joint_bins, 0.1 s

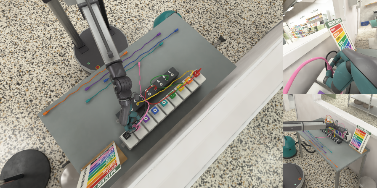R joints 13 81 277 -30 -25 101, 969 -234 175, 76 22 -61, 27 -96 -1, 0, tips 19 35 104, 19 60 105, 7 32 69, -8 29 64, -17 31 56. Torso joints 662. Base. Camera 1008 -258 948, -20 18 -96, 61 79 2

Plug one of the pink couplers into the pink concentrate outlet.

128 128 128 128 128 128 1 128 128 128 128 128 128 128 128 128 128 128 128 128 128 128 128 128 128 128
